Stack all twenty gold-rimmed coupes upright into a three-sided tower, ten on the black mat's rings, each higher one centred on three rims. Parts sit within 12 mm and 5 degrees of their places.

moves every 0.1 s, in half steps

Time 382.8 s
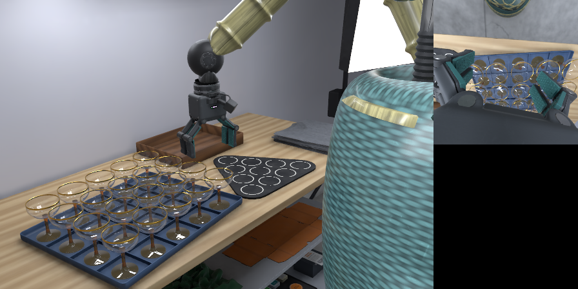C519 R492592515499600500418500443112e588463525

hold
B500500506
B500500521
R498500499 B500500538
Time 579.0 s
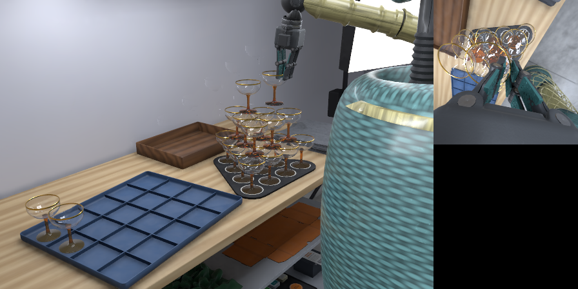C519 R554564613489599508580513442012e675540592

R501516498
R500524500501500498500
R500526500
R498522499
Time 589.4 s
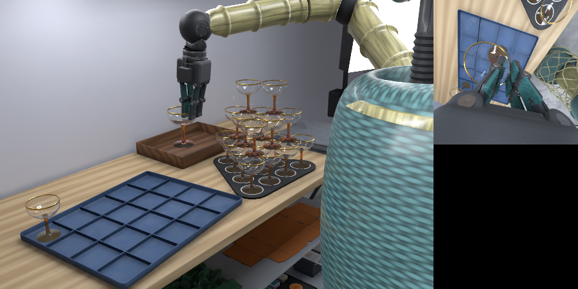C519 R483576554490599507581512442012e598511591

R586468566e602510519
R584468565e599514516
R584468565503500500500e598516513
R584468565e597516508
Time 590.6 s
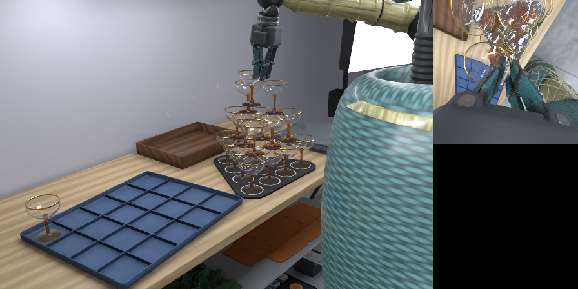C519 R535560594489599508581513443012e657527595

R533524526
R515526510
R502516501
hold
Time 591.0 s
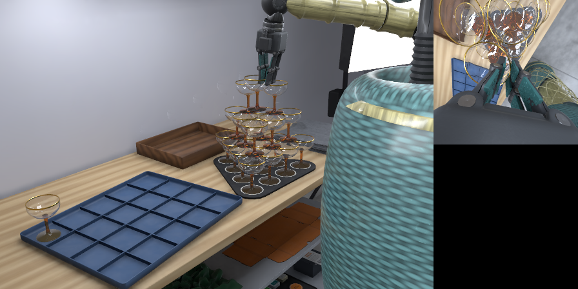C519 R538564597490599508581513443012e662530595

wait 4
R500498497
hold
hold
hold
R500512497
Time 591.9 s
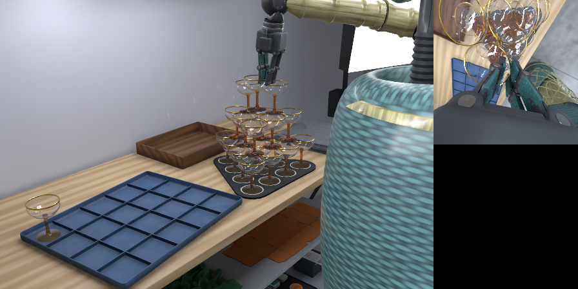C519 R538564597490599508581513442012e662530595

R501524496
R501530498
R500530500
R501524498
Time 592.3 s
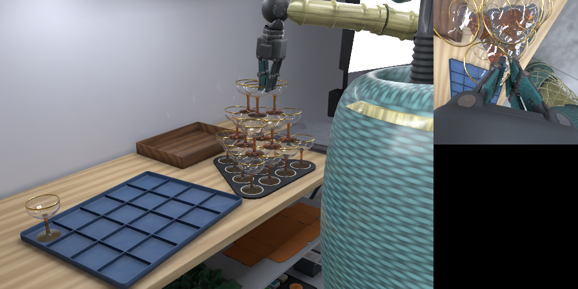C519 R538570597490599508581513443012e662532595

R500516497
R500506497
hold
hold
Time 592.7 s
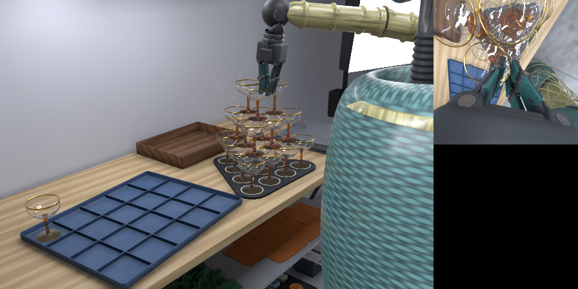C519 R538572596490599508581513443012e663533595

R498498499500500500500
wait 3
R500500500500500500524
hold
hold
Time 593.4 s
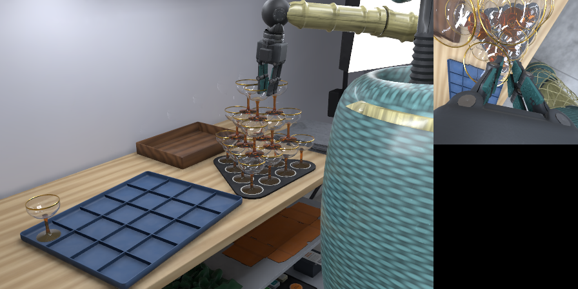C519 R538572597490599508581513443030e663533595

hold
hold
hold
R500478497
R497454498
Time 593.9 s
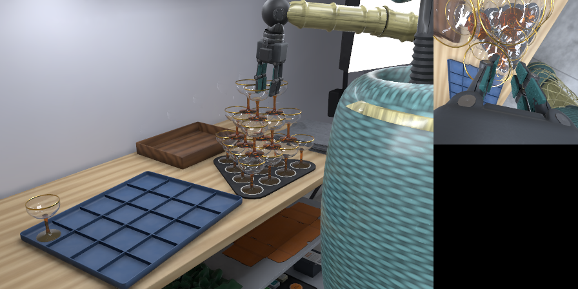C519 R538571597490599508581513443036e663532595

R484428491
R468420480
R439448464e438454500
R416488453e419462507
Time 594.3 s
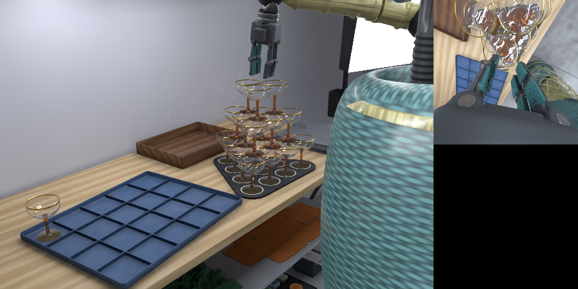C519 R532556592490599508581513443036e655523594

R404518449498500499500e412466506
R405532447e411470505
R406536446e410474502
R406536446e407478500
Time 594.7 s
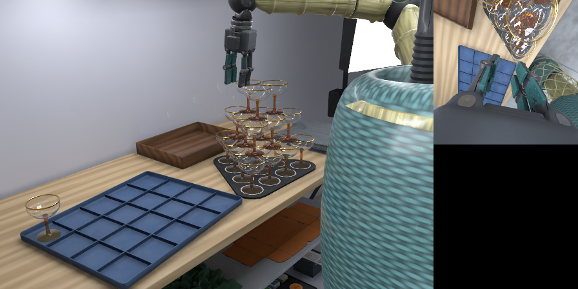C519 R511562581491599508581512442036e635516595

R406536446e405484499
R405536447e403486495
R407536448e401488491
R406536446e400490488
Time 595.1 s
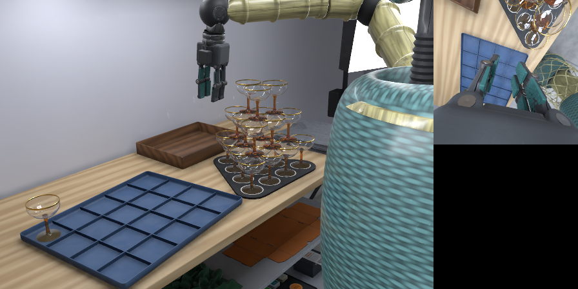C519 R494568572491599507581512442036e613513593

R406536446e400494485
R406536446e400498483
R405536447499500502500e399502480
R407536448e400504475
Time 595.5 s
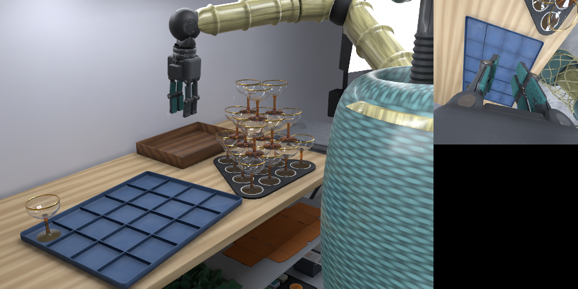C519 R471577559491599507581511442036e591512589

R406536446e400508471
R406536446e400512468
R406536446e401516467
R405536447e402518462
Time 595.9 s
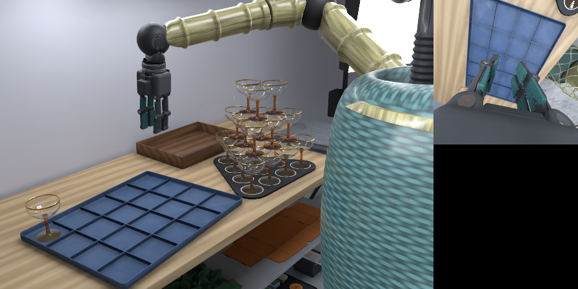C519 R451584547491599507581511442036e569514582

R407536448e404518456
R407536448e406522453
R405536447499500502500e405528450
R405536447e408532447
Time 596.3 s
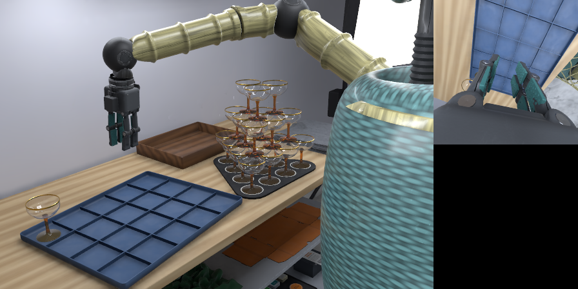C519 R431592536492599506581510442036e548519572

R405536447e410534444
R406536446e412536437
R407536448e414540434
R407536448e413544429
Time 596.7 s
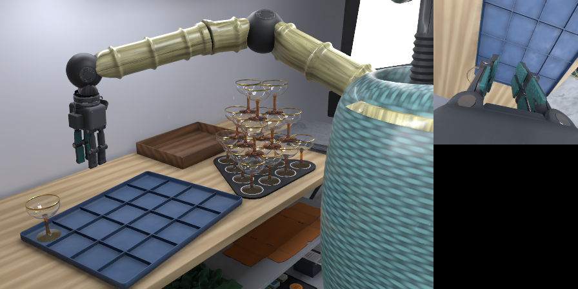C519 R411599525492599506581510442036e529527559

R407536448e418546425
R411538449e421550422
R424542458e437548430
R442542468e452542444
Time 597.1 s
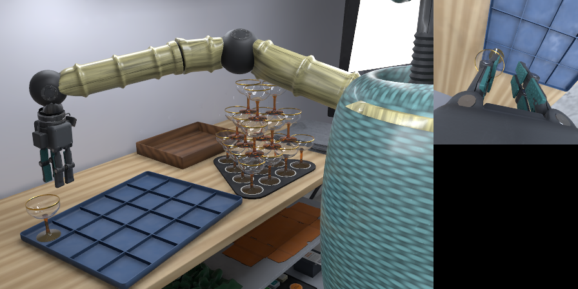C519 R393608514492600506581510442036e513537542

R464536482e468532465
R481530492e484522484
R493516500e495510497
Re499504502
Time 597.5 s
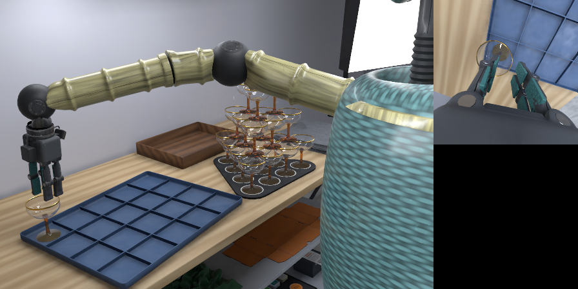C519 R387614511491599506581511442036e508542537

hold
hold
hold
hold
R502500501
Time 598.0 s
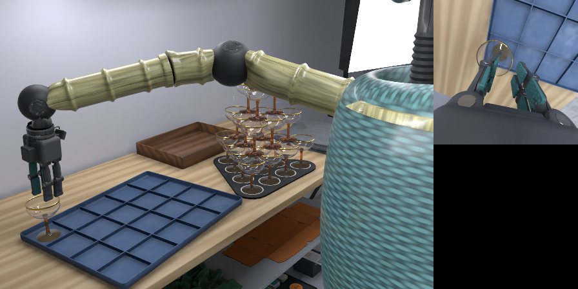C519 R387614511491599506581511442036e508542537

hold
hold
hold
R500514500
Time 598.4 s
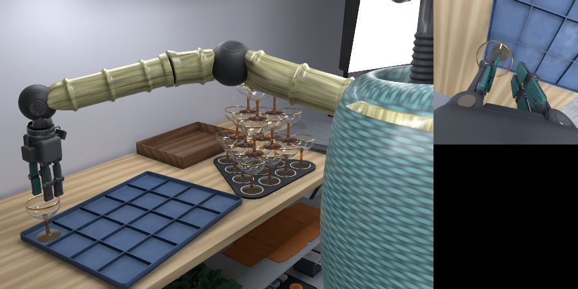C519 R387614512491599506581511442036e508542538

R502528501
R503540500
R501542498
R501534498
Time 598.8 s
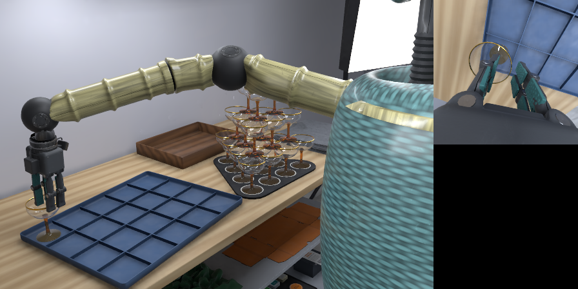C519 R388623512491599506581511442036e508545538

R500524500501500498500
R500512500
hold
hold
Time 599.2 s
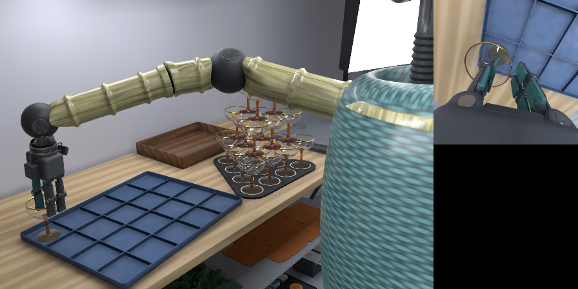C519 R387625512492599507581511442036e507547537

R502498501500500500464
hold
R500500500
hold
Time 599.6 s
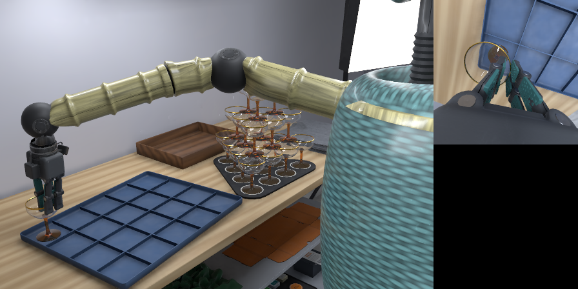C519 R388625512492599507581511442012e507547538

hold
hold
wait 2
R500482500e503498502
R500462500e506488502
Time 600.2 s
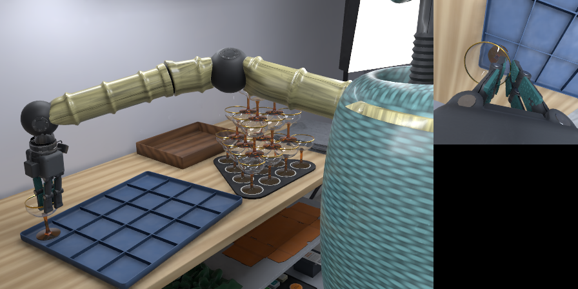C519 R388622512492599507581511442012e507547538

R502432501e508468499
R506410502e514454500
R521398512e528444515
R539404525e540442533
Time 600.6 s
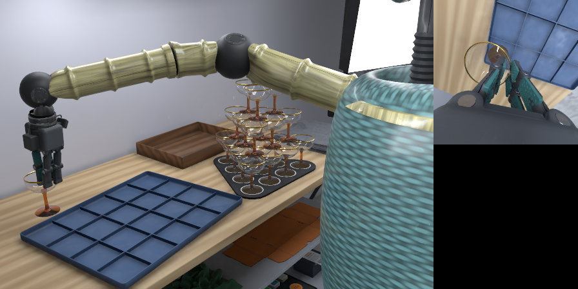C519 R391604513491599507581511442012e510538539

R560418540
R576436549
R587448554e579448576
R590456556e583456576
